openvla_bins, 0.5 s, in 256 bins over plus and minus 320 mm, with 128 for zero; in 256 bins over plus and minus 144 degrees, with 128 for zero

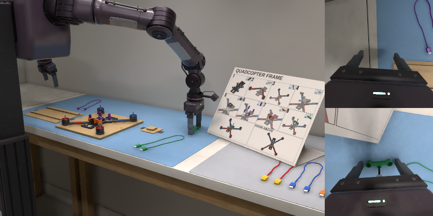R 137 85 1501, 1 96 27, -40 25 -88, 94. L -603 -145 1916, 3 79 61, 72 41 -56, 90. Base. Camera 494, -1 -96 -26

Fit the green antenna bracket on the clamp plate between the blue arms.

128 128 128 128 128 128 157 128 128 128 128 128 128 208 128 128 128
